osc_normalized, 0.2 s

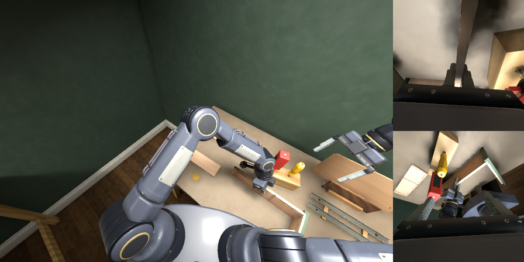R 367 -423 1097, -17 47 -86, -94 -34 0, 110. L 317 -266 871, -18 -32 -93, 87 -50 0, 12. Base. Camera 48 10 1582, 62 11 -78, 17 -99 0

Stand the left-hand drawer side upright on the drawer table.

[0.000, 0.000, 0.000, 0.000, 0.000, 0.000, -1.00, -0.002, -0.001, -0.035, 0.000, 0.000, 0.000, 1.00, 0.000, 0.000, 0.000]
